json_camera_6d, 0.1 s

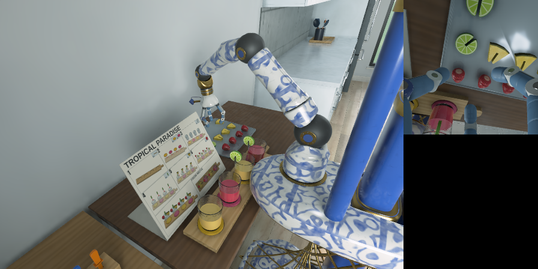R 58 -67 1155, 21 87 46, 72 -45 53, 62, tips 0 -39 147, 34 19 147, -34 19 147. Base. Camera 691, -4 -85 -52
{"arm": {"position": [0.058, -0.067, 1.155], "rotation": [-0.660, -0.222, 0.718, 0.723, -0.449, 0.525], "gripper": 0.062, "thumb": [0.000, -0.039, 0.147], "index": [0.034, 0.019, 0.147], "middle": [-0.034, 0.019, 0.147]}, "base": [0.000, 0.000, 0.000]}

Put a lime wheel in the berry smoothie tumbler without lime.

{"arm": {"position": [0.013, -0.051, 1.192], "rotation": [-0.410, -0.410, 0.815, 0.906, -0.290, 0.309], "gripper": 0.062, "thumb": [0.000, -0.039, 0.147], "index": [0.033, 0.019, 0.147], "middle": [-0.033, 0.019, 0.147]}, "base": [0.000, 0.000, 0.000]}
